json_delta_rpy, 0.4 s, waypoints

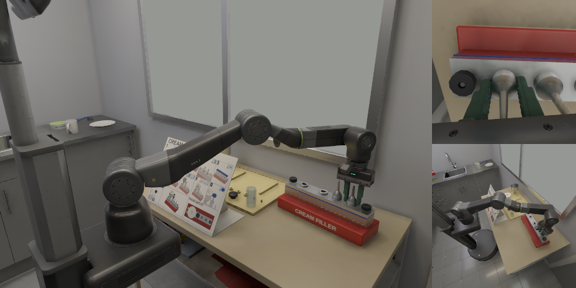R 696 -443 129, 0 0 -100, -6 100 0, 32. Base. Camera -298 -807 665, 65 70 -32, 73 -69 -2

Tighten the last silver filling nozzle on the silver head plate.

{"arm": {"position": {"x": -0.7, "y": 0.8, "z": -0.3}, "rotation": {"roll": 0.1, "pitch": 0.1, "yaw": -1.0}, "grip": 0.42}}
